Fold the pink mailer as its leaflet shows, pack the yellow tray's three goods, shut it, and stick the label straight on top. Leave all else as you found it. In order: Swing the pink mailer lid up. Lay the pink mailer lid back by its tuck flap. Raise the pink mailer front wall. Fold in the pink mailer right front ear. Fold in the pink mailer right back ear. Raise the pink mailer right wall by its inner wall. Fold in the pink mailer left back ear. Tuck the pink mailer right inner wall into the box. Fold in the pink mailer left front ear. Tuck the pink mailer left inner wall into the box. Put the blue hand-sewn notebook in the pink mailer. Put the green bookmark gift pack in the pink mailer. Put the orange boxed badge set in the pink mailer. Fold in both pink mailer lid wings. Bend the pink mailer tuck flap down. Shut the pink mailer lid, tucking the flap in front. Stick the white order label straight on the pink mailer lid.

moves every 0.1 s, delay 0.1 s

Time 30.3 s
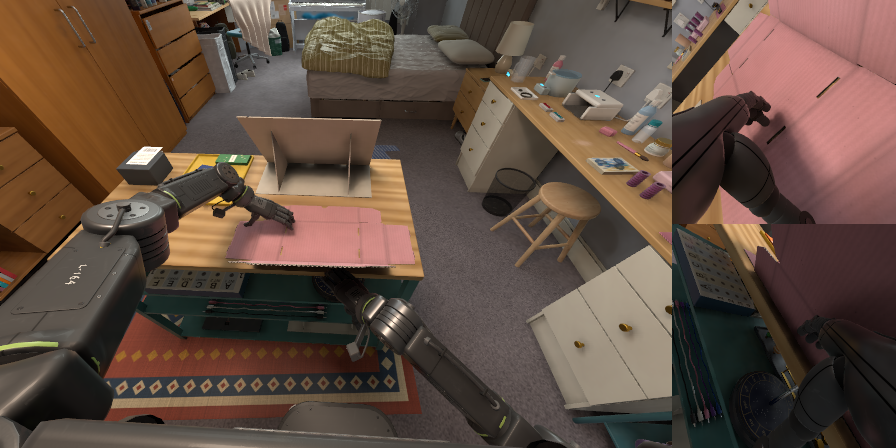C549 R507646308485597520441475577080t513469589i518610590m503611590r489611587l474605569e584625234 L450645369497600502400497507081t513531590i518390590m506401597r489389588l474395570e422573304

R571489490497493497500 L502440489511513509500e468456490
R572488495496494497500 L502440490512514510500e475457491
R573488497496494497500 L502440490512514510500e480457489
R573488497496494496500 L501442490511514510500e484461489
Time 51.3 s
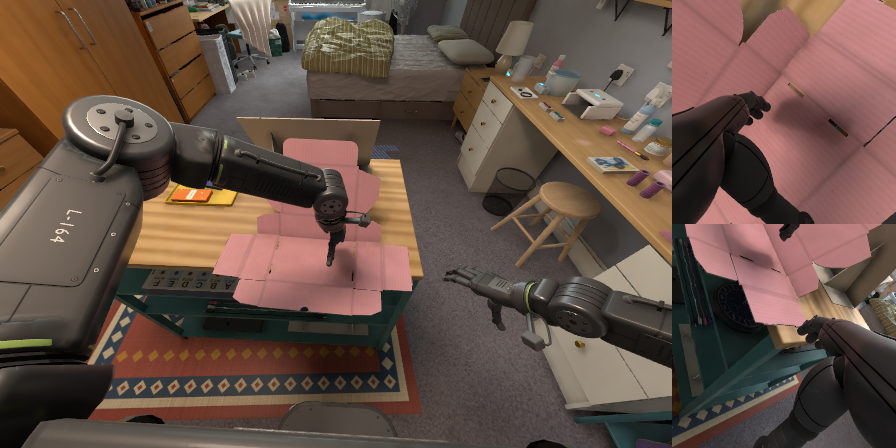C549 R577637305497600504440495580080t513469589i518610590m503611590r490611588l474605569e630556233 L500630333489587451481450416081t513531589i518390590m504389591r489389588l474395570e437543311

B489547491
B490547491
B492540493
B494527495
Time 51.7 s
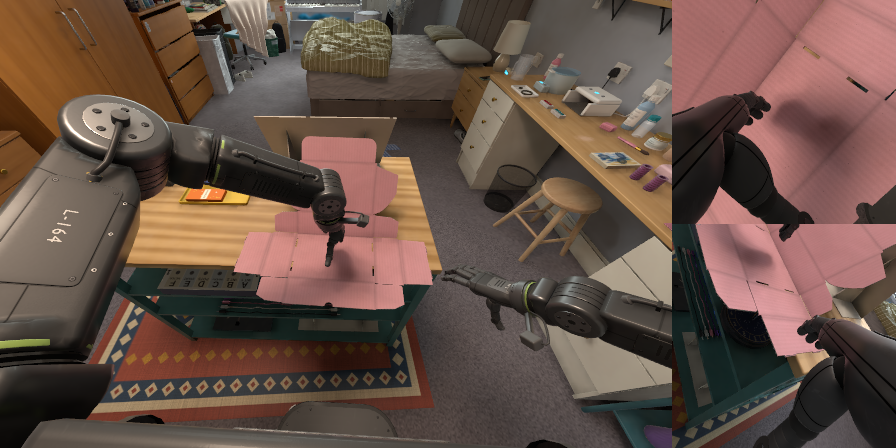C549 R578636305497600505440495579080t513469589i518610590m503611590r490611588l474605569e632557233 L501630334489587452481450415081t513531589i518390590m504389591r489389588l474395570e439543312

hold
hold
hold
hold
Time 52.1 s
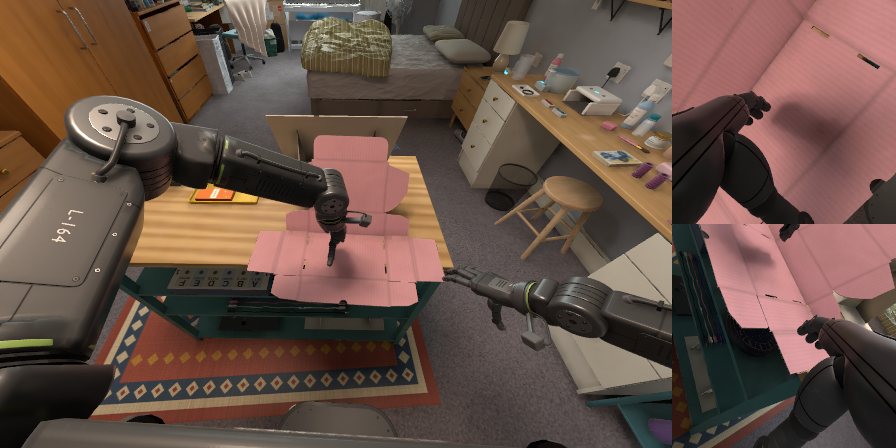C549 R578636305497600504440495580080t513469589i518610590m503611590r490611588l474605569e632557233 L501630334489587451481450415081t513531589i518390590m504389591r489389588l474395570e440543311

hold
hold
hold
hold
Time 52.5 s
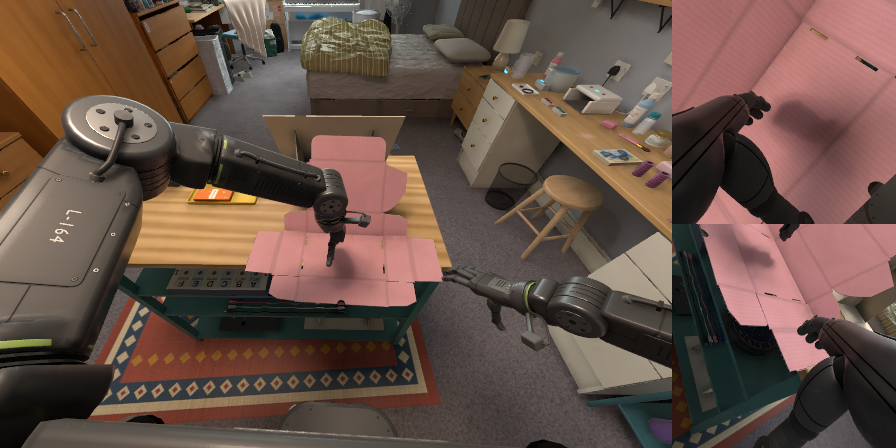C549 R578636305497600504440495580080t513469589i518610590m503611590r490611588l474605569e631557233 L501630333489587451481450415081t513531589i518390590m504389591r489389588l474395570e439543311

R495511486501503501500 L501510504495500502500
R489522473503506501500 L500520509489501503500
R481531464504508503500 L500526510486501503500e514539504
R473535463507509504500 L500525508489501502500e512540503
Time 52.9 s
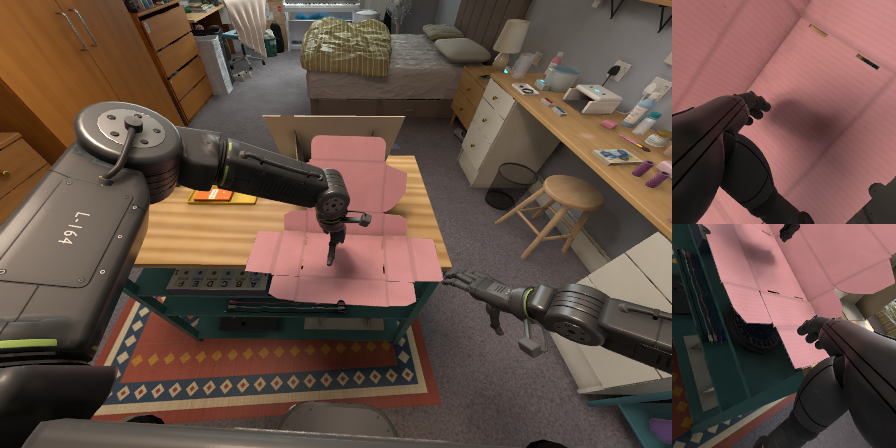C549 R577639302497600505442494581080t513469589i518610590m503611590r490611588l474605569e631556233 L501632335487584448482446418081t513531589i518390590m504389591r489389588l474395570e440546312

R466538466509510506500 L499523504493501501500e509530501
R459541470512511507500 L499521501e507521500
R453542474513513507500 L499518500e507514500
R449543478514513507500 L499512499e504510500
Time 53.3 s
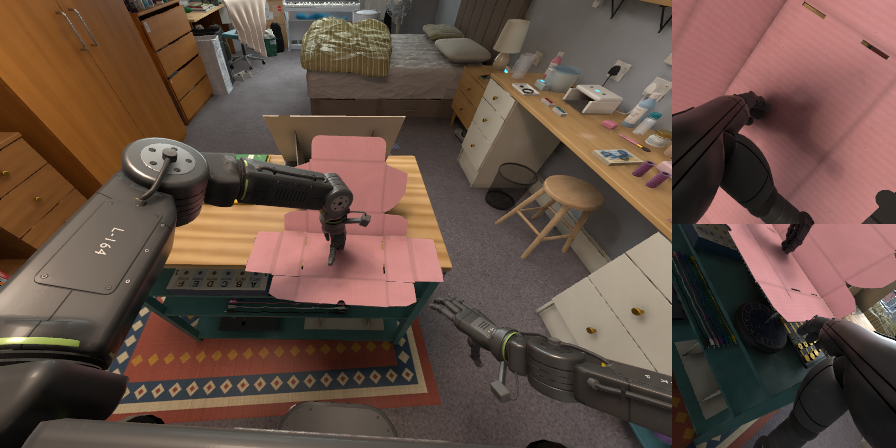C549 R567652292493599514452484586080t513469589i518610590m503611590r490611588l474605569e630568229 L501640336485578439482437425081t513531589i518390590m504389591r489389588l474395570e444556312

R445542483514513506500
R440537492513510506500e448580464 Lm500496500
R435529501511508504500e444571475 Lm500495500
R433519510509505503500 Li500498500
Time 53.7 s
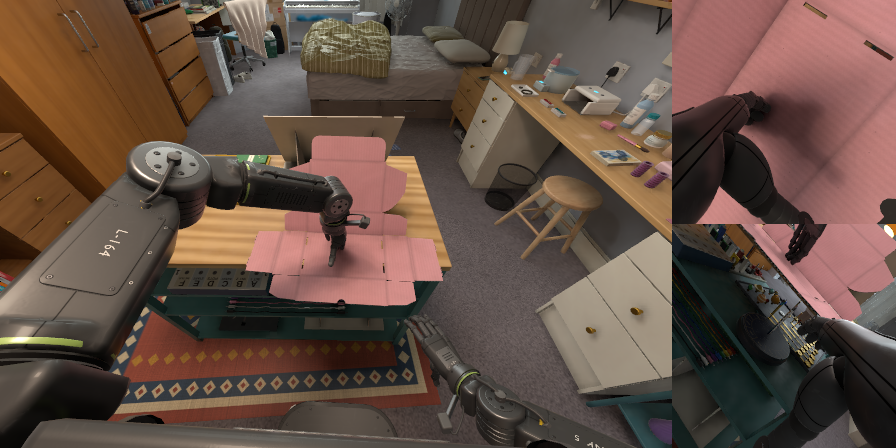C549 R550666287489595530466467588080t513469589i518610590m503611590r490611588l474605569e618595218 L501641338486580442481440422081t513531589i517391590m503393591r489389588l474395570e444557314

R433510518507503503500 Lm501493499
R440499527505501502500 Li501497499
R450488532 Lm501492498
R466476531500497500500 Li501498498m501491498
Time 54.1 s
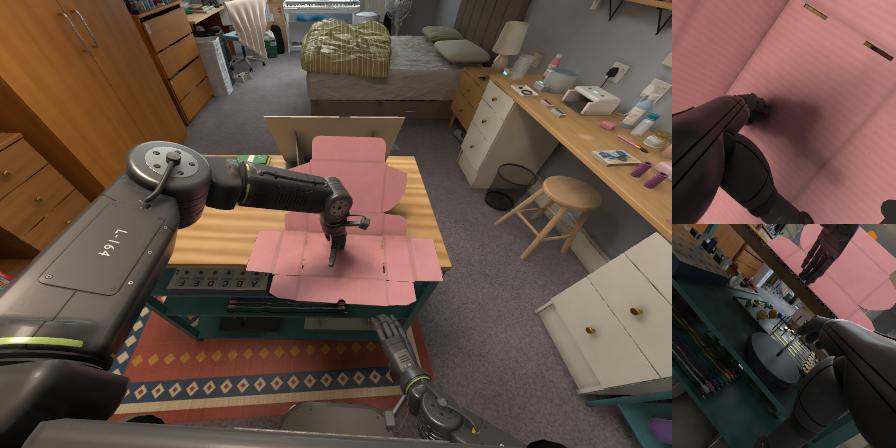C549 R529671292487591540471458586080t513469589i518610590m503611590r490611588l474605569e600614216 L502642339486581442481441422081t513531589i517391591m503393592r489389588l474395570e444557314

R481467525497494499500 Li501497497m501491497
R496462518493489497500 Lm501490497
R505461513490484496500e536475550 Lm501489497
R510462512486482494500 Li500500499m501489497
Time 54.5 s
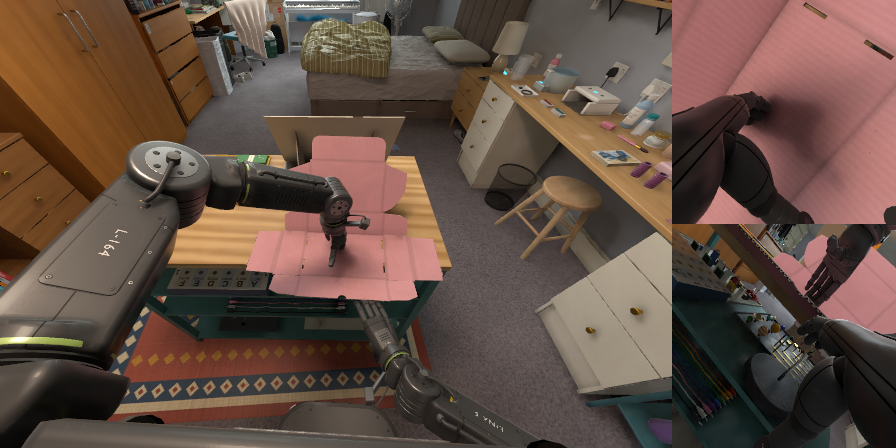C549 R521662300486592537467460586080t513469589i518610590m503608592r490611588l474605569e598617226 L501642339486581443481441422081t513531589i518389589m503392591r489389588l474395570e444557314

R511465513484482492500m500503498 Li499501501
R511466517483483490500 Li499502501m501488496
R510467522482485489500l499504496
R509472530484488489500m500499500l499505494 Lm502487495
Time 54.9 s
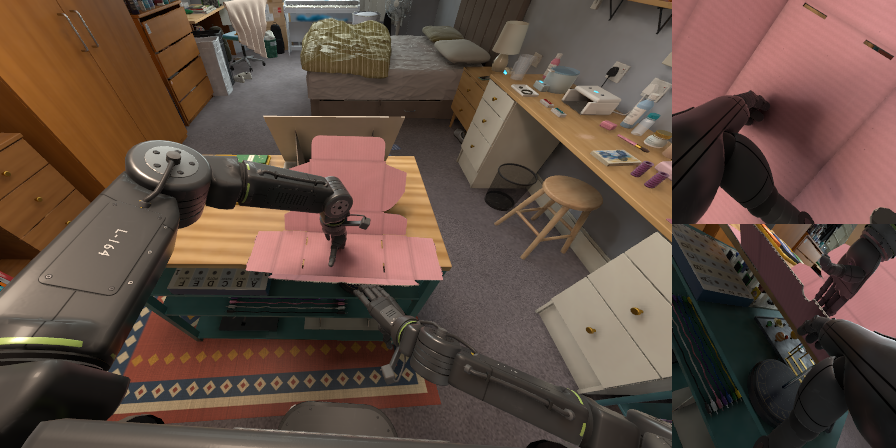C549 R523653303487597523451474583080t513469589i518610590m503611590r490611588l475602574e609607243 L501641338486581443481441422081t512531589i518389589m503392591r489389588l474395570e444557314

R507479537486492490500
R505490541490495493500 Lm501490497
R503498539493497495500l498505493
R502502529l499504494 Lm501491498
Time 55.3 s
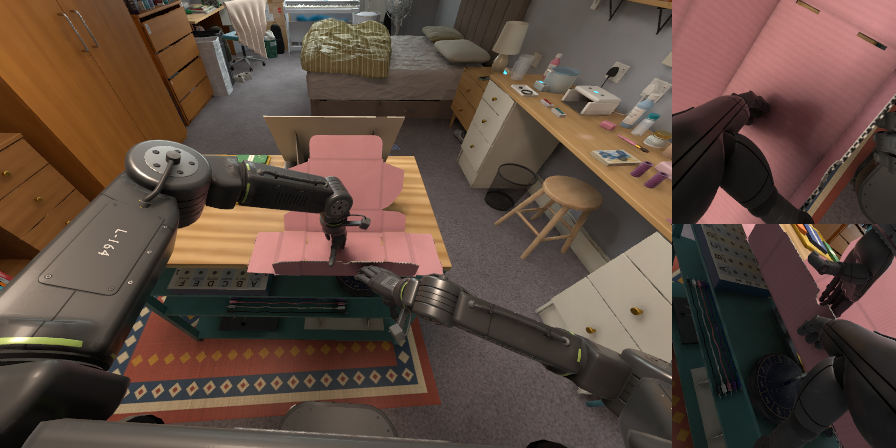C549 R527645313498600503439496579080t513469589i518610590m503610590r490611588l475603572e609601259 L501641339486581443481441421081t513531589i517390589m504388589r489389588l474395570e444557314

Rl499504494
Rr497504498l500500499
Rr496506497l500499501 Lm501492498
hold
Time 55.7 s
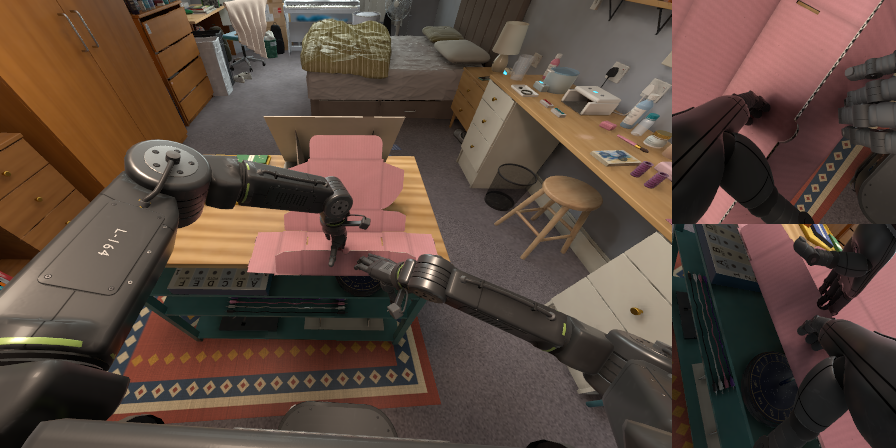C549 R527645319500600501437499578080t513469589i518610590m503610590r493607590l474607567e607600264 L502641339486581443481441421081t512531589i517390589m504388590r489389588l474395570e444557314

Rr495507496
Rr495508495 Lm500493498
Rr494508495 Lm500493499
Rr494508494
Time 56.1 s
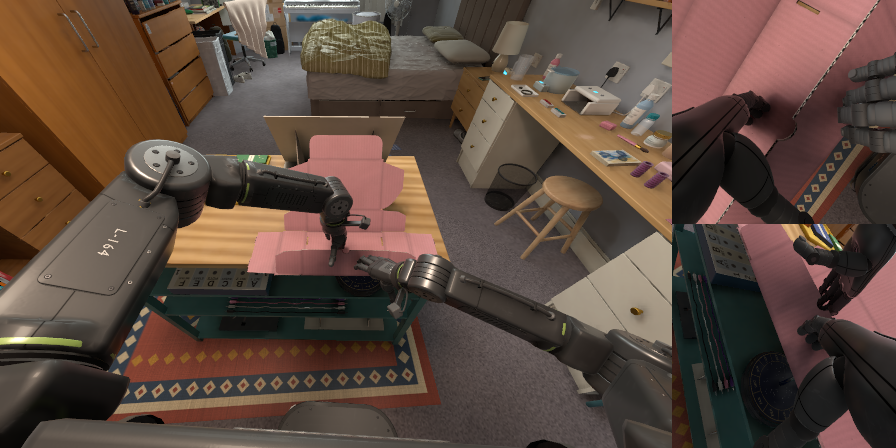C549 R527645320500600501437499578080t513469589i518610590m503610590r492608590l474604572e607600264 L502641339486581443481441421081t512531589i517390589m504388590r489389588l474395570e444557314

R501500501500501500500r494507495
R500499489502502502500r494506495 Lm500494499
R500498475504503503500
R499504464507504506500
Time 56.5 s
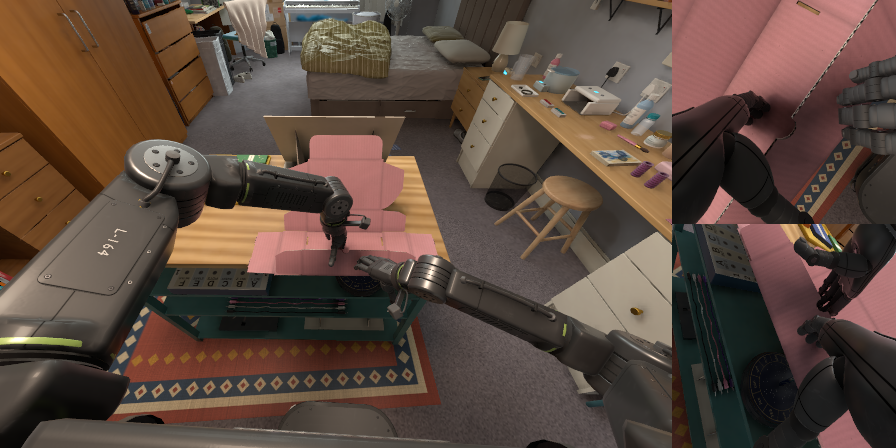C549 R527645319499600501437499578080t513469589i518610590m503610590r489614586l474604572e607600263 L502641339486581443481441421081t512531589i517390589m504388590r489389588l474395570e444557314

R501510460509504507500r497501499
R515510461505502504500r498499501
R533505464499498499500r499498502
R550498470492495494500r503496503
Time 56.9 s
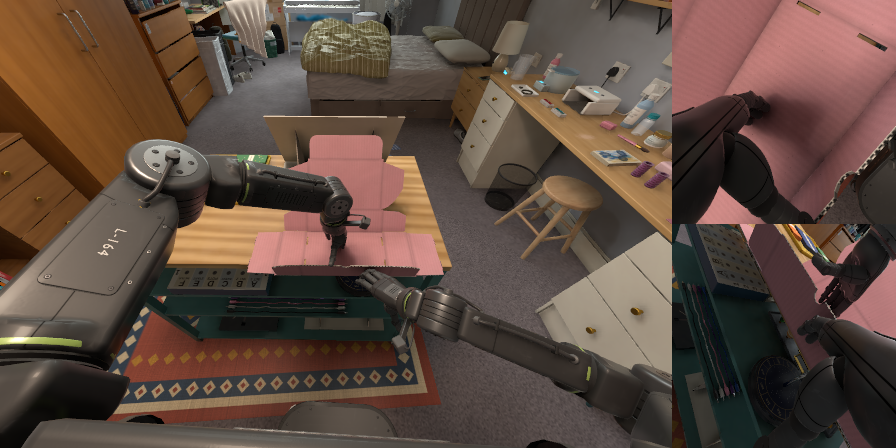C549 R527647307493599510440488579080t513469589i518610590m503610590r485616584l474604572e612601251 L502641339486581443481441421081t512531589i517390589m504389590r489389588l474395570e444557314

R560494476488493491500r504496503 Lm500494499
R566494483488493491500
R565496490490494493500
R549498495
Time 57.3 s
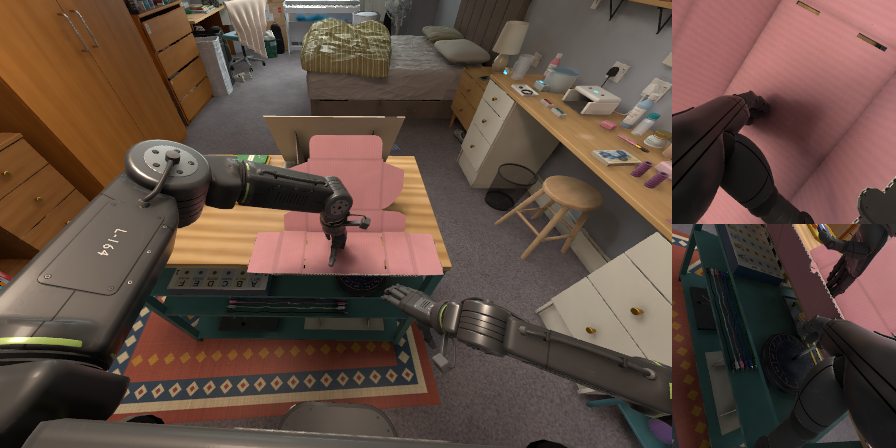C549 R545646298501600501435500576080t513469589i518610590m503610590r489612587l474604571e623585244 L501641339486581443481441421081t512531589i517390589m503389590r489389588l474395570e444557314

hold
R511499500498500499500
Lm500494500
hold
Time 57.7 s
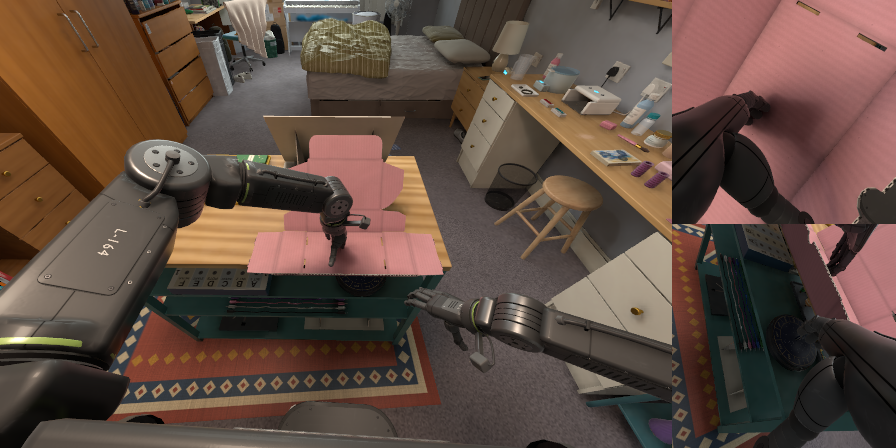C549 R557646296504600496432506574080t513469589i518610590m503610590r489611587l474604571e628574241 L501641339486581443481441421081t512531589i517390589m503389590r489389588l474395570e444557314

hold
R507499517500496499500
R513497534499493499500 Lm500494499
R513493548499490498500
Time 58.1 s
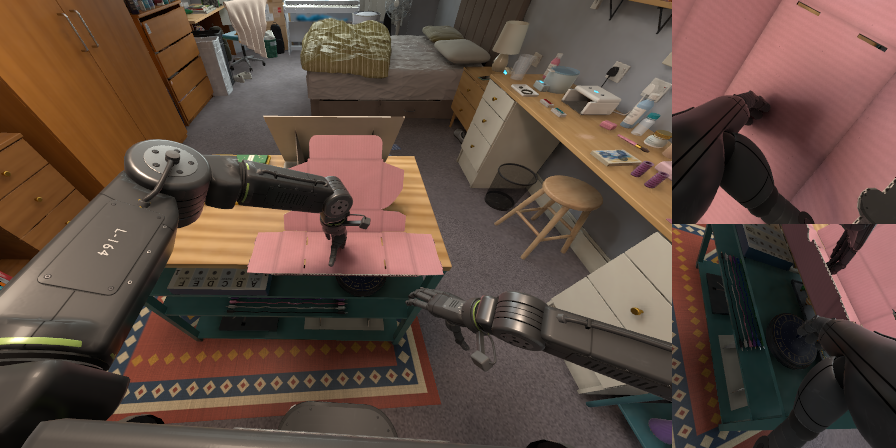C549 R558646297504600495432507573080t513469589i518610590m503610590r489611587l474604571e628574241 L501641339486581443481442421081t512531589i517390589m503389591r489389588l474395570e444557314

R509489553498489497500e491510531
R500485553497487497500e487513538
R492483551497485496500l500501499 Lm501495499
R483483546497483496500l500501498
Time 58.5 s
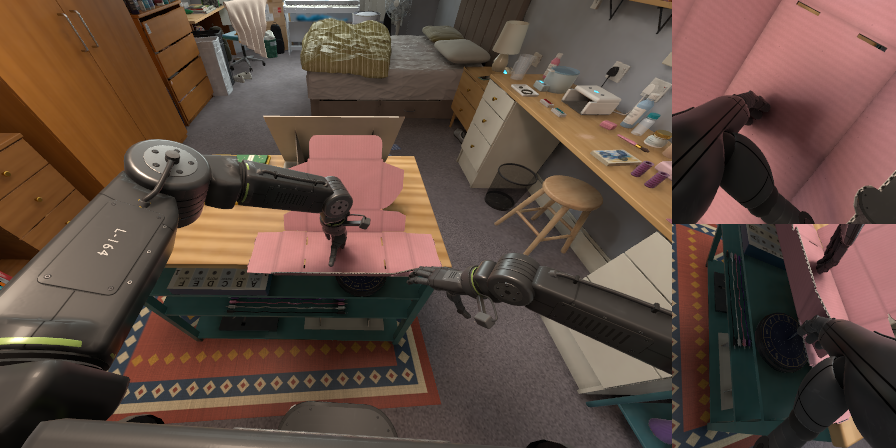C549 R562643313508599493424510564080t513469589i518610590m503610590r490611588l474604571e625577250 L501641339486581443481442421081t513531589i517390589m503389591r489389588l474395570e444557314

R475485539497481495500 Lm501495500
R471489531498479496500m500501500
R469494522499478497500
R469501514500479499500m500502500
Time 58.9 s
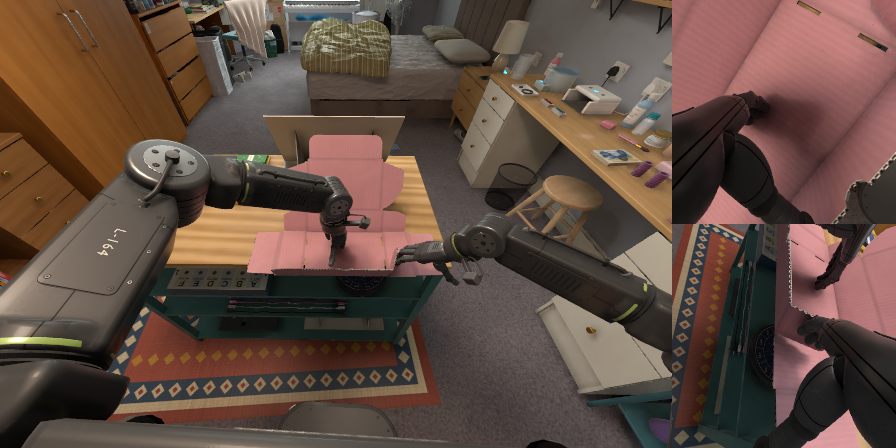C549 R556638326514599492413516547080t513469589i518610590m503609591r489611588l475604572e618582264 L501641339486581443481441421081t513531589i517390589m504389590r489389588l474395570e444557313

R470505507500481499500m500501500
R478505503501487500500i501503498
R489503500501494500500
R506498499500505500500 Lm500494500
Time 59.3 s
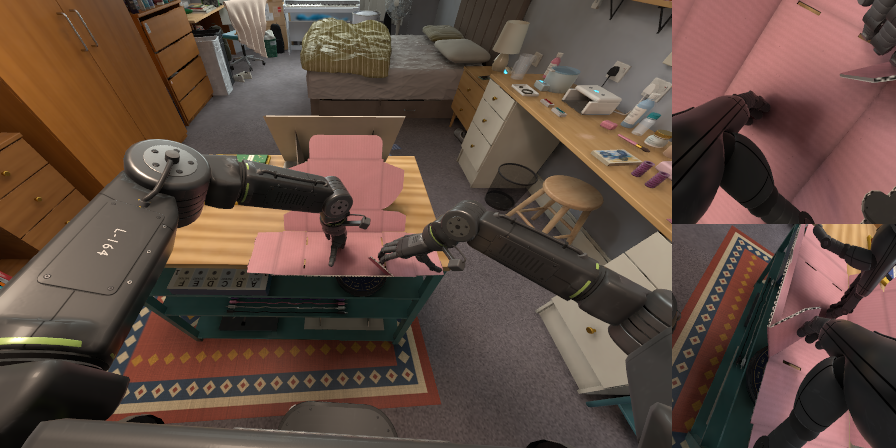C549 R547639330517598495405517527080t513469589i517609590m503611591r489611588l475604572e611586273 L501641338486581443481441421081t513531589i517390589m504390590r489389588l474395570e444557313

R521495496500514500500i501502499
R532496493500520501500
R539500490501521503500
R547506497503517506500i501499500
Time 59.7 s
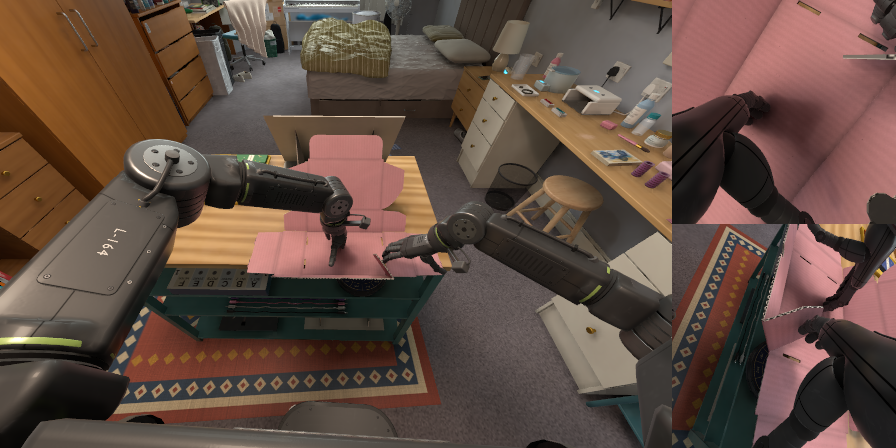C549 R552638329516599494409517537080t513469589i518612589m503611591r489611588l475604572e614584269 L502641338486581443481441421081t513531589i517390589m504389590r489389588l474395570e444556313

R552511510504510508500i500499501
R546510531504504507500i500499501
R534506550 Lm500495500
R524502563501499501500e476508538
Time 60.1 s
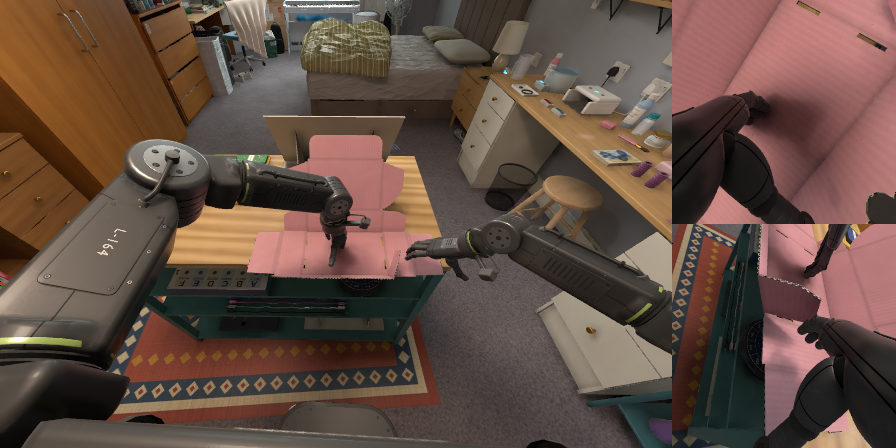C549 R567640331507600495414509550080t513469589i518611589m503611591r489611588l475604572e620581260 L501641339486581443481441421081t513531589i517390589m503389590r489389588l474395570e444557314

R518500568
R516500570501498499500
R513501570
R505505565
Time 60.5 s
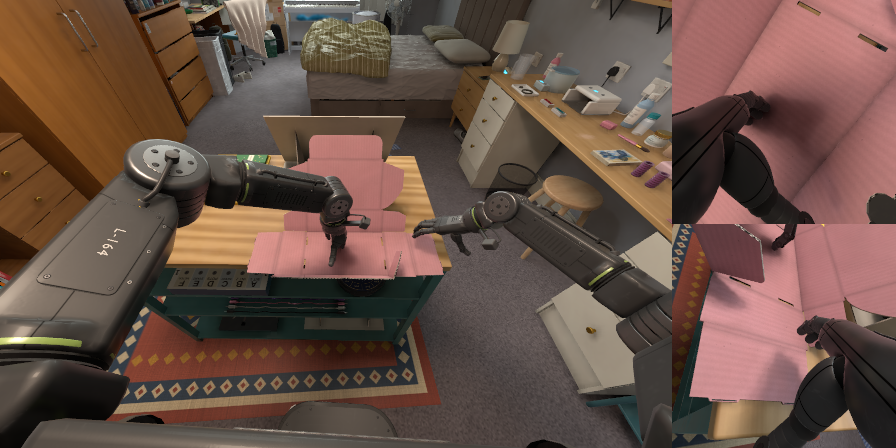C549 R574641351505600496413507549080t513469589i518610590m503611591r489611588l475604571e611584273 L501641338486581443481442421081t513531589i517390589m503389591r489389588l474395570e444557313

R497510560501499499500
R482512545
R466511527501498498500
R466503503500496497500
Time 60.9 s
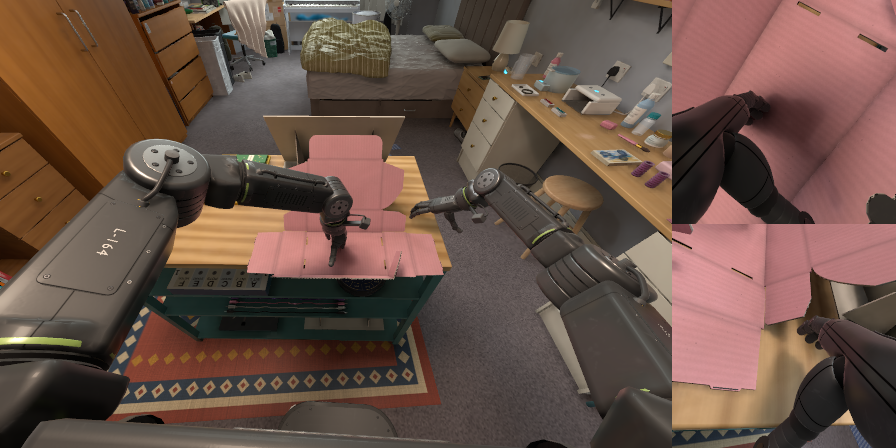C549 R575644371505600496413506549080t513469589i518610590m503611591r489611588l475604571e591584292 L501641338486581443481442421081t513531589i517390589m503389591r489389588l474395570e444556313

R479492480499492496500
R488483464498489495500e540498475
R485480456498488495500e541496474
R472481457497491494500i501499500
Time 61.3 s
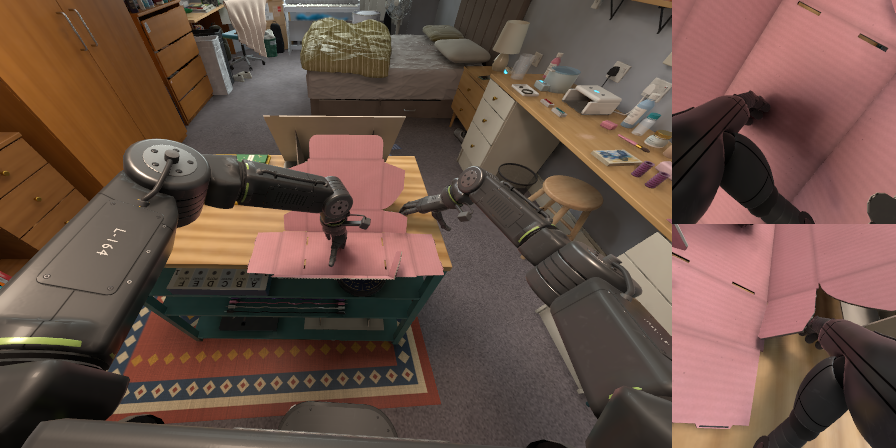C549 R568642368509600496410510543080t513469589i517611590m503611591r489611588l475604571e593584290 L502641338486581443481441421081t513531589i517390589m503389591r489389588l474395570e444556313

R459484464497496495500
R452489476497500496500i501500499
R451496487498503498500i502501499
R462499495498504499500
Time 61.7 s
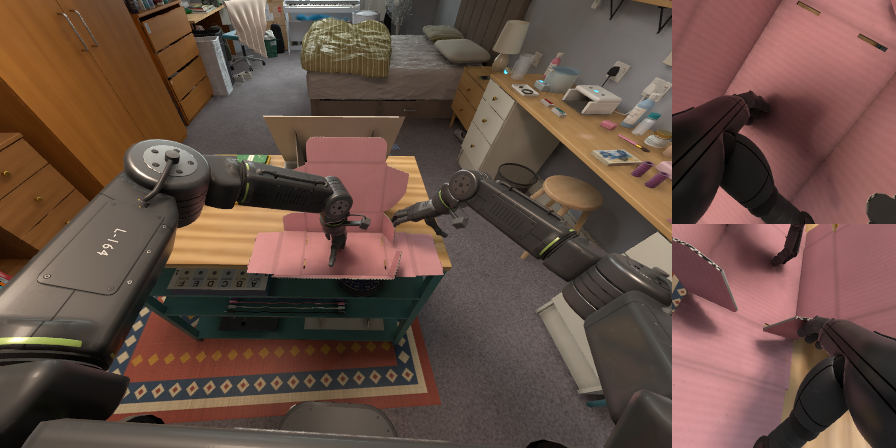C549 R557637356516599495408516537080t513469589i517609590m503611591r489611588l475604571e601583285 L501641338486581443481441421081t513531589i517390589m503389591r489389588l474395570e444557313

R476501498499503500500i500501500
R499500500500500500500
R521500501500497501500m501501499
R537501506500496501500
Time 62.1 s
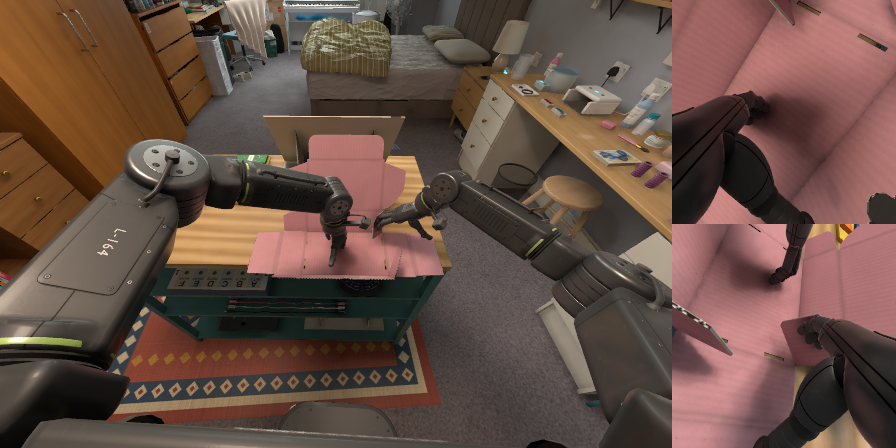C549 R549637355516598493410518539080t513469589i518610589m503610591r489611588l474604571e599584287 L502641338486581443481441421081t513531589i517390589m504389591r489389588l474395570e444557313

R544504512501496503500
R544506509502499504500
R543507499503503506500
R538505482504508507500e531501468
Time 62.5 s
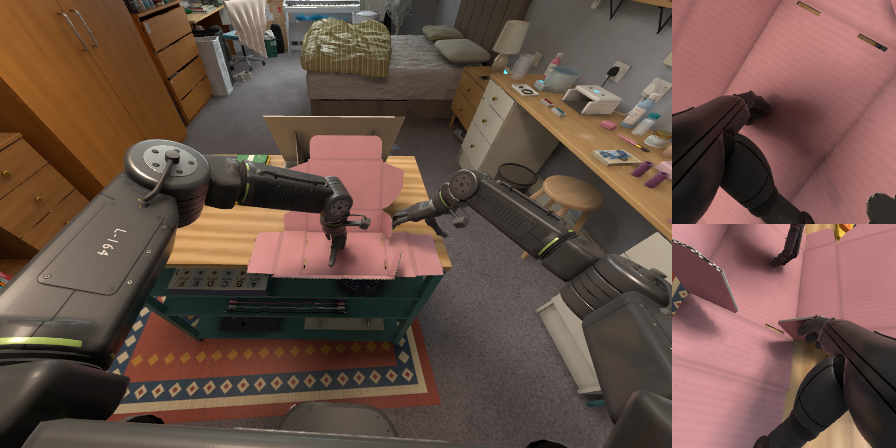C549 R561638358513599495408514536080t513469589i518610590m504611591r489611588l474604571e601584285 L502641338486581443481441421081t513531589i517390589m503389591r489389588l474395570e444557313

R531502464504512508500e542497453
R520499462503511507500
R510498473
R503499487 Lm500494499
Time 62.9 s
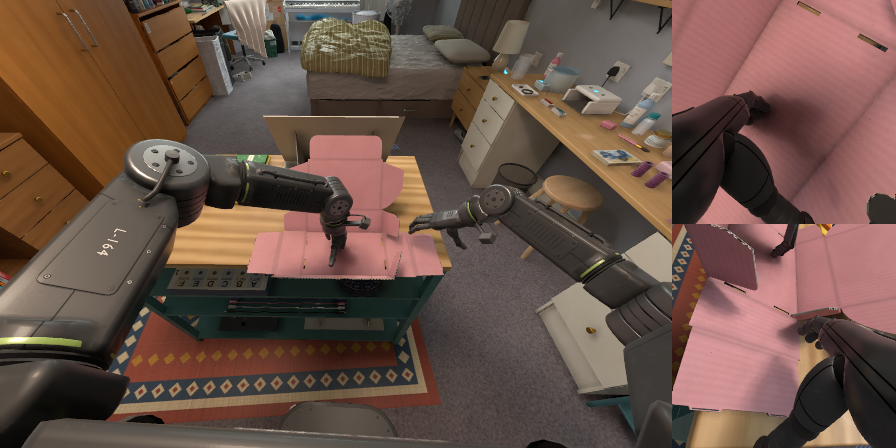C549 R572639350505600498411505546080t513469589i518610590m504611591r489611588l474604571e612583272 L501641338486581443481441421081t513531589i517390589m503389591r489389588l474395570e444557313

hold
hold
hold
hold
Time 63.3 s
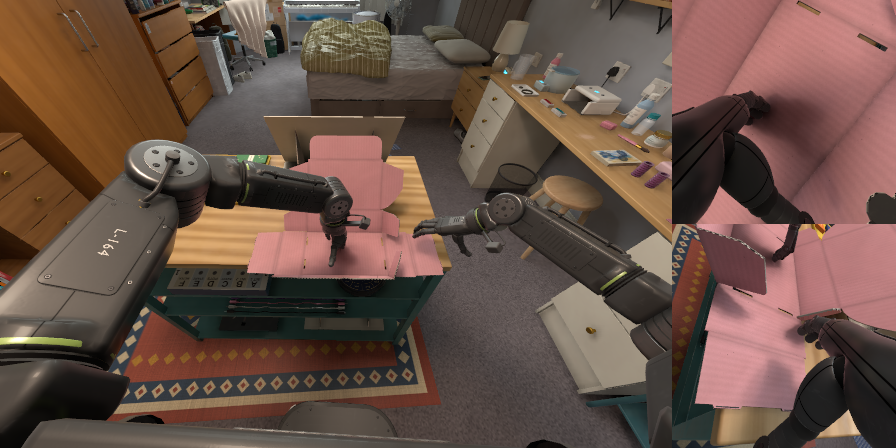C549 R573639346503600498412503548080t513469589i518610590m504611591r489611588l474604571e615583269 L501641338486581443481441421081t513531589i517390589m503389590r489389588l474395570e444557313

hold
R499500502 Lm500495500
R500501502
hold
hold
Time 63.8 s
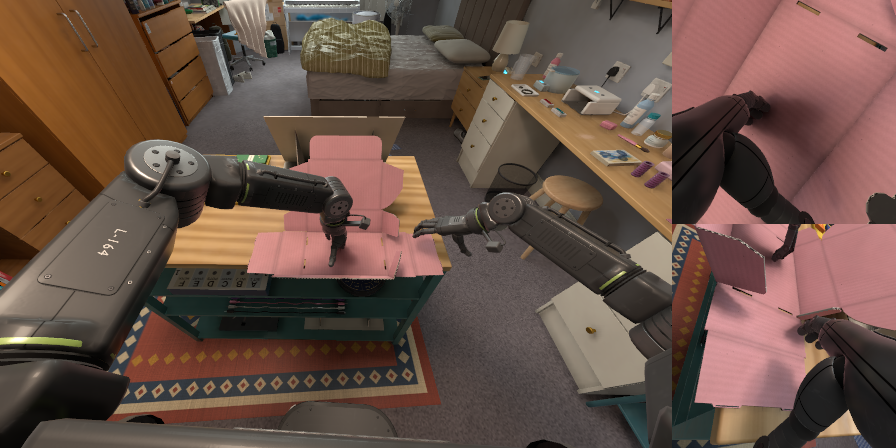C549 R573639347503600498412503548080t513469589i518610590m504611591r489611588l474604571e615583269 L501641338486581443481441421081t513531589i517390589m503389590r489389588l474395570e444557313

hold
R500501498501500501500
R510507485503502505500
R522513469506504509500
R532518456508505513500
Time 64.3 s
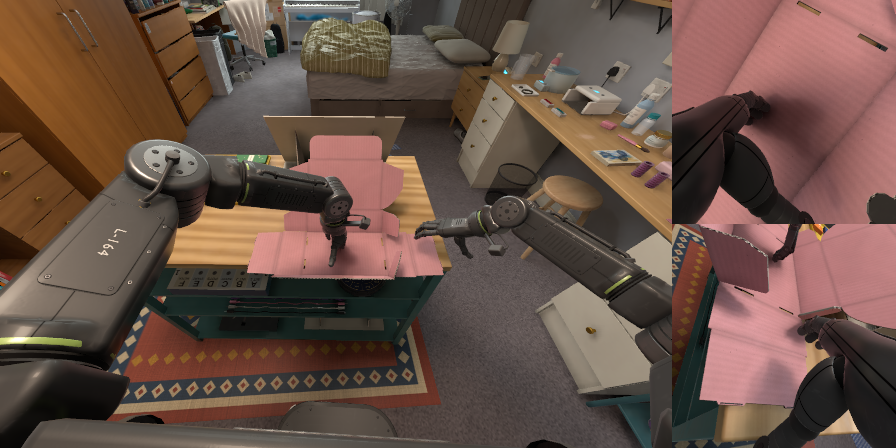C549 R575640344500600500413500549080t513469589i518610590m504611591r489611588l474604571e616583267 L502641338486581443481441421081t513531589i517390589m504389590r489389588l474395570e444557313

R535520450509505515500
R536522449509506516500 Lm500494500
R536524450510506516500
R533531456510504516500
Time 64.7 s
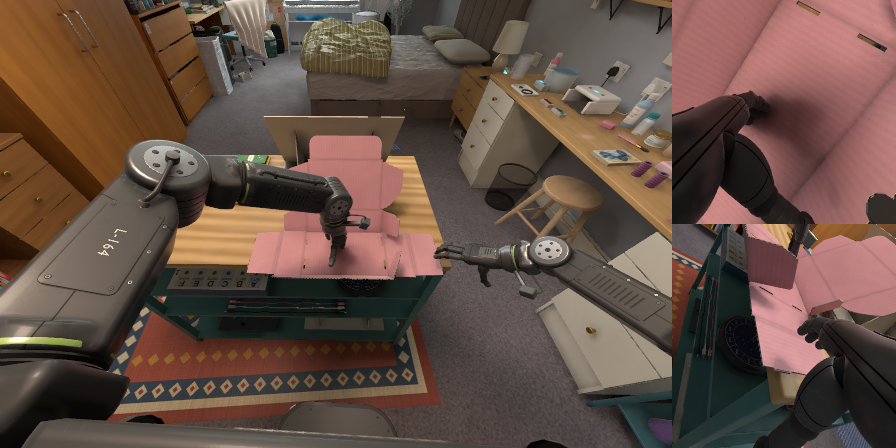C549 R585647329484598511417481553080t513469589i518610590m504611591r489611588l474604571e624581249 L501641339486581443481441421081t513531589i517390589m503389590r489389588l474395570e444557313

R528540465510501516500
R519550479510497516500e478550487
R507555492509495514500e465563503 Lm500495500
R488544503506495510500e467554511
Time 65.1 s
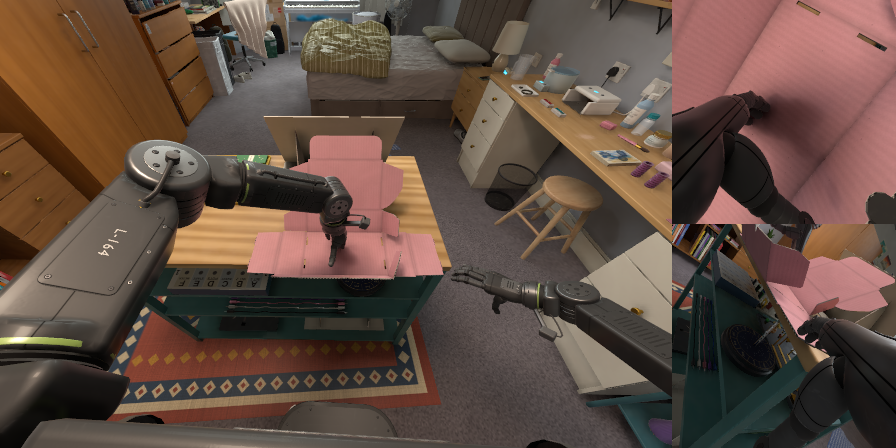C549 R593659319466592522423460549080t513469589i518610590m504611591r489611588l474604571e623587239 L501641339486581443481441421081t513531589i517390589m503389590r489389588l474395570e444557314

R472527510503497505500e476534512 Lm500495500
R465505514501498502500e489514509
R468488515500498500500
R478472514500495500500 Lm500495500
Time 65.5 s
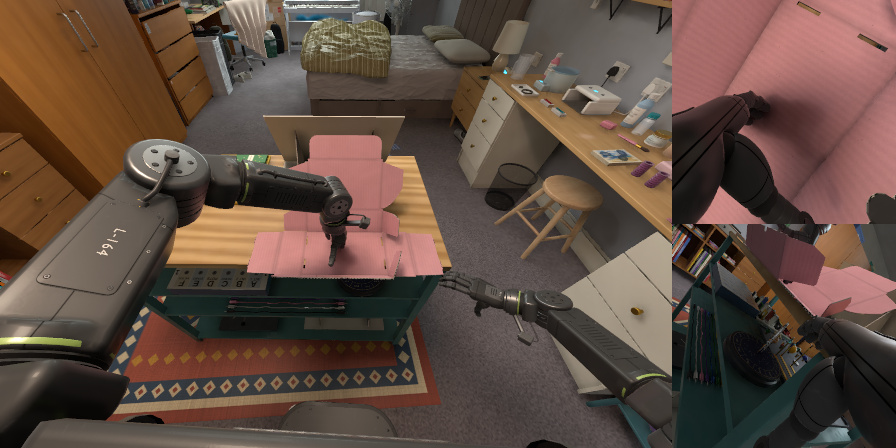C549 R586667322459588524424453545080t513469589i518610590m504611591r489611588l474604571e615600242 L501641339486581443481442421081t513531589i517390589m503389591r489389588l474395570e444557313

R488462512500492500500
R492456513500489500500m499500500
R492457513500488500500
R493468511500491500500m498500500
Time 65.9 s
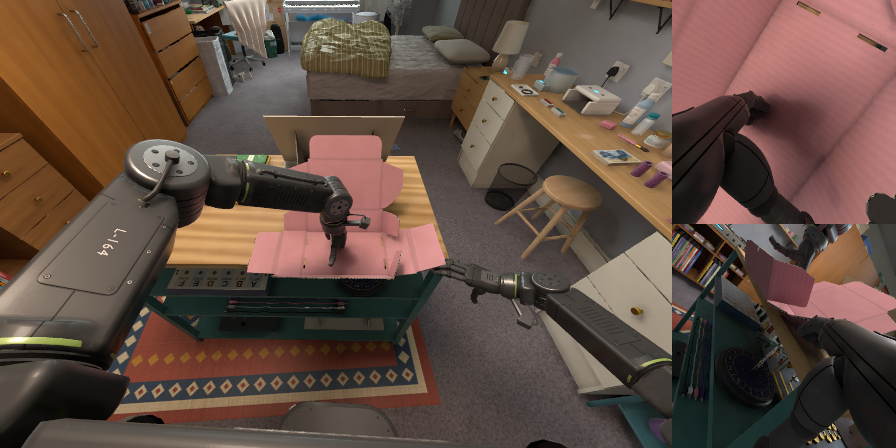C549 R581655326458588521420453538080t513469589i518610590m504611591r489611588l474604571e617597244 L501641339486581443481441421081t513531589i517390589m503389591r489389588l474395570e444557314

hold
hold
hold
R499499500500499500500 Lm500495499
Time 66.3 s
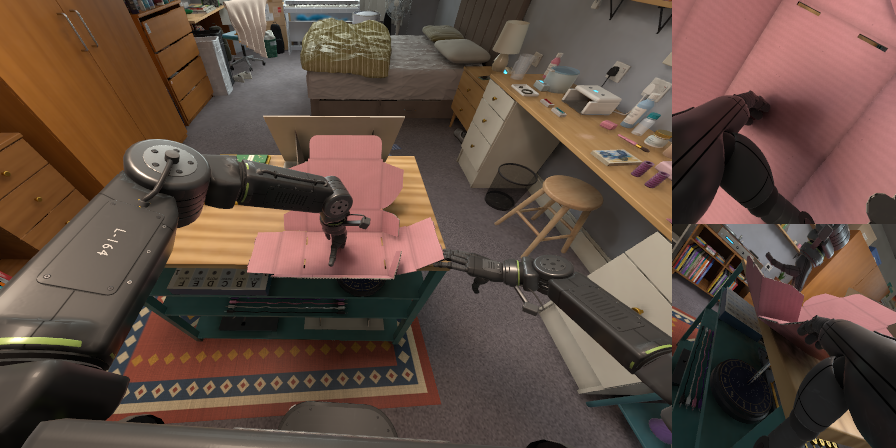C549 R580649328457588518418453533080t513469589i518610590m503610591r489611588l474604571e618594247 L501641339486581443481442421081t513531589i517390589m503389591r489389588l474395570e444557313

Rm500501499
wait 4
R499499500m501502499 L497508496
hold
hold
Rm501501499 Lm500495500
hold
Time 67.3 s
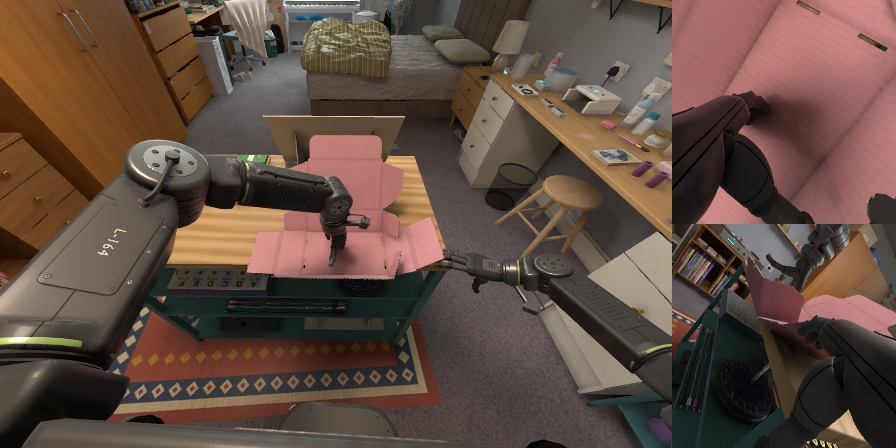C549 R580649328457588517418453532080t513469589i518610590m503611591r489611588l474604571e618594247 L501641339486581443481441421081t513531589i517390589m503389590r489389588l474395570e444557313

Lm500494501
hold
R495493504500498500500t500505505i500494505m500495505r500494505l502495506
R489481511500495500500t500510509i500488509m500489509r500489509l502490510
R483471517500492500500t500511509i500487509m500488509r500488509l502489510e498493520
R478467521500490500500i500487508m500487508r500488508l501489509e496493526
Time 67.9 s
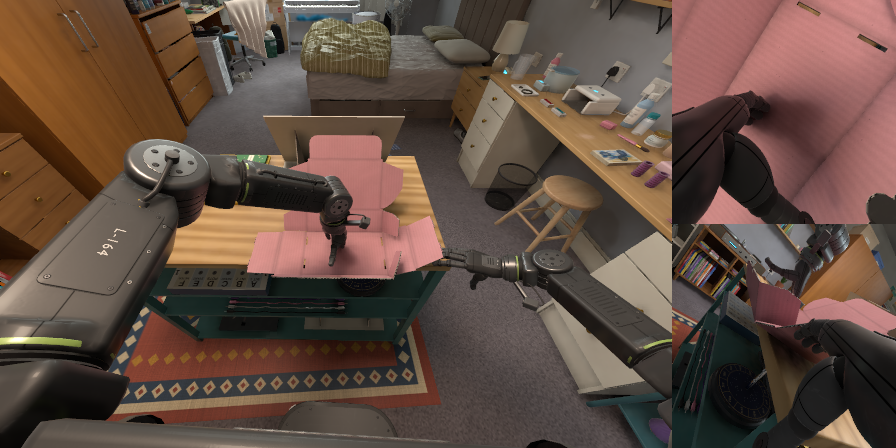C549 R578646330456588516417453530080t513475595i518603596m503603597r489604594l476598578e618594249 L501641339486581443481442421081t513531589i517390589m503389591r489389588l474395570e444557314

R475467522500490500500t500505503i500488507m500487507r500487507l500490507
R473469522499489500500t500504502i500490506m500488505r500488505l500490506 Lm500494499
R471472522500489500500t500505502i500489504m500488502r500488503l500491505
R469474522500489500500t500507503i500489502m500489500r500493501
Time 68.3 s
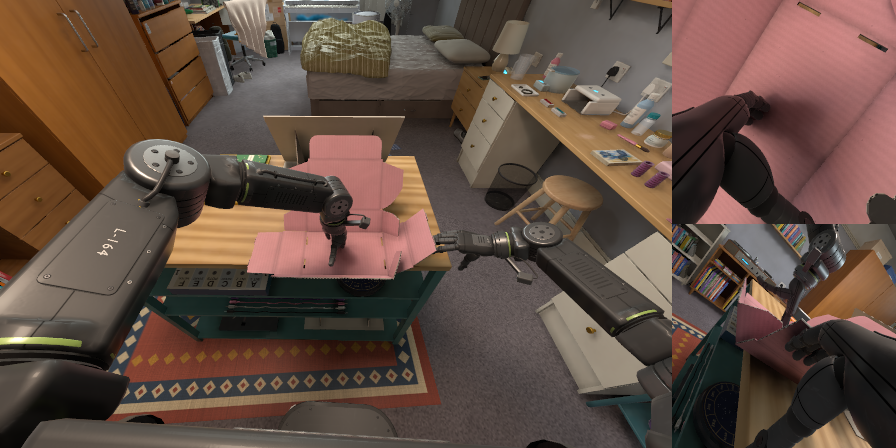C549 R570635336454588511414453520080t512483600i518589604m504587605r489589602l476585587e616592257 L501641339486581443481442421081t513531589i517390589m503389591r489389588l474395570e444557313

R466478521500489500500t500508504i500493501m500496500r500495500
R463481519500489500500t500511503i500496500m500497500r500496500l500498501 Lm501494498
R461485517500490500500t500511502i500498500r500496500e482494533
R460489514500491500500t500508502i500500499m500499500r500497500e483493530
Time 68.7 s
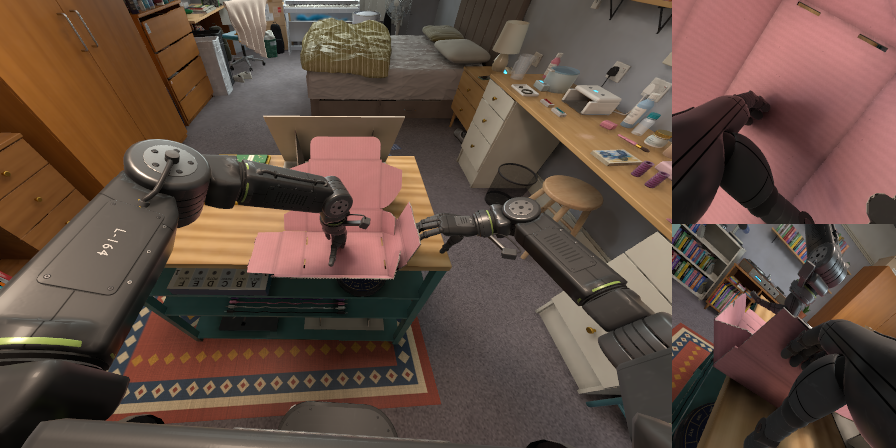C549 R560628342453588505412453509074t512492604i518579606m504578605r489581602l476581589e610592268 L501641339486581443481441421081t513531589i517390589m503389591r489389588l474395570e444557313

R461494511500493500500t500509502i500494500m500497500r500498500
R462499507500495500500t501525501i500484500m500493499 Lm500494499
R464506504t502541497i500477499m500489499
R468514501t502533496i500484499m500493499
